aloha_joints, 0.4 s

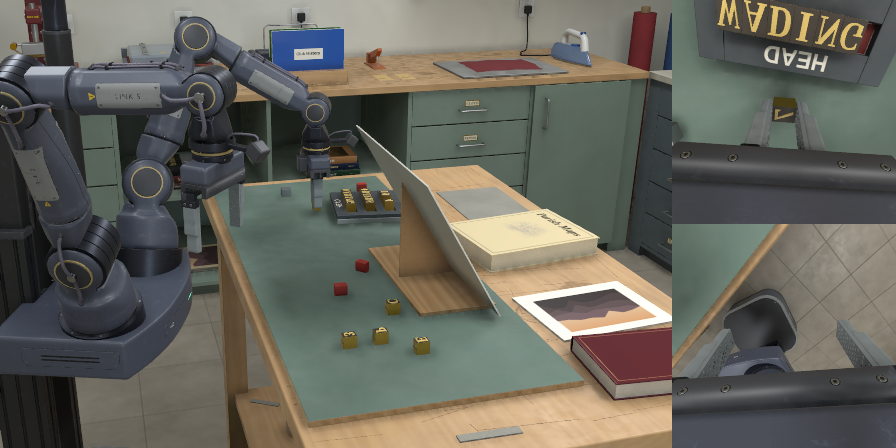R joints 1 -5 -4 90 -20 93 14, 341 -349 1094, -1 0 -100, -35 -94 0, 110. L joints 14 16 0 100 -23 60 13, 424 348 904, 0 0 -100, 27 -96 0, 23. Torso joints 434. Base. Camera 636 -1588 1587, -8 93 -36, 100 9 0
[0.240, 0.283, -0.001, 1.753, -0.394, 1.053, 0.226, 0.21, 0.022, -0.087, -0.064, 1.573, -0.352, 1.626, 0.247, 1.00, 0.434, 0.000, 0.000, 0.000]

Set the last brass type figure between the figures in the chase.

[0.200, 0.277, -0.006, 1.610, -0.355, 1.201, 0.352, 0.00, 0.022, -0.086, -0.064, 1.572, -0.352, 1.625, 0.247, 1.00, 0.434, 0.000, 0.000, 0.000]
